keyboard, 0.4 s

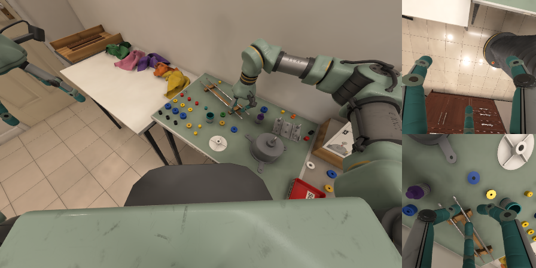R 170 466 437, -3 100 1, -94 -3 35, 36, tips 0 -27 146, 22 13 146, -23 13 146. L -400 246 264, 0 100 0, 100 0 4, 142, tips 0 82 147, 71 -41 147, -71 -41 147. Base. Camera 558, 0 85 53, 100 0 0

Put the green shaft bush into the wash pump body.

R> a37 f11 w24 e4
